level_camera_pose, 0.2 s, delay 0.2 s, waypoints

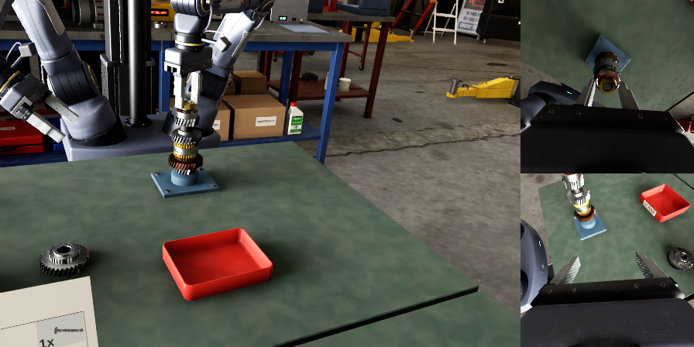R -380 391 976, 76 64 8, 10 0 -99, 105. L -135 345 1084, 0 100 0, -55 0 -83, 43. Base. Camera 1362, 4 43 90, 100 -10 0
R405598494576564508510500401105 L466586521500600500445500417043 B500500500

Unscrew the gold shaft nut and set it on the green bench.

L466586521500600500411500455003
